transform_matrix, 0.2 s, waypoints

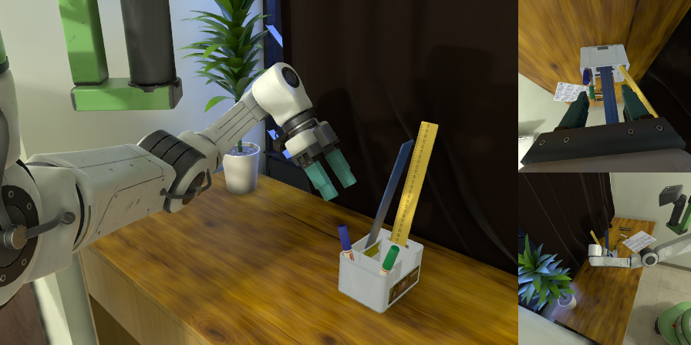R 685 543 189, 50 -38 -78, 61 79 1, 60. Camera 556 -260 579, -2 91 -41, 100 2 -2
matrix: -0.612 0.612 0.501 0.685 0.477 0.791 -0.383 0.543 -0.631 0.005 -0.776 0.189; gripper: 0.060

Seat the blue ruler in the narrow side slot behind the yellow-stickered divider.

matrix: -0.623 0.612 0.488 0.644 0.479 0.791 -0.380 0.551 -0.618 -0.003 -0.786 0.202; gripper: 0.094
